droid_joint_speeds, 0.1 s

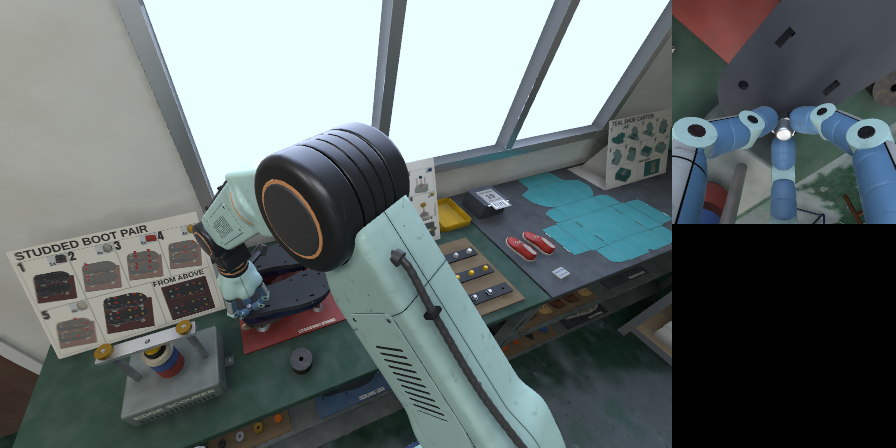R joints -28 35 95 -3 45 -166, 467 250 150, 0 0 -100, -96 -27 0, 12, tips 0 -14 146, 11 7 146, -13 7 146. Torso joints 309. Base. Camera 47 181 767, 69 -26 -68, -35 -94 0

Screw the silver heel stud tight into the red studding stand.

[0.00, 0.00, 0.00, 0.00, -0.01, 1.86, 1.00, 0.000, 0.000, 0.000, 0.000, 0.000, 0.000, 0.000, 0.000, 0.000, 0.000, 0.000, 0.000, 0.00]
